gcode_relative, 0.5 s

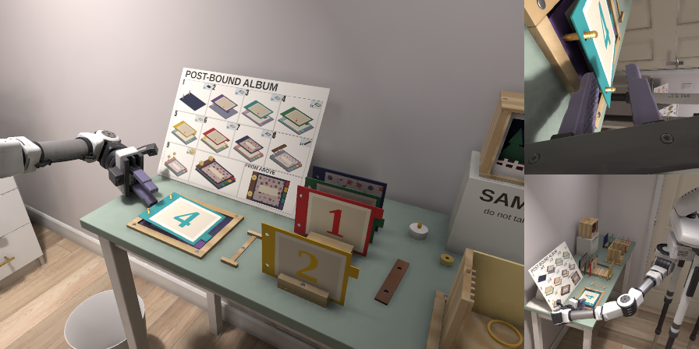R 682 130 44, -41 -88 -24, -5 -24 97, 27. Base. Camera 131 -333 468, 83 29 -48, 34 -94 1

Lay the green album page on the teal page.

G91 G1 X-0.1 Y-3.3 Z4.4
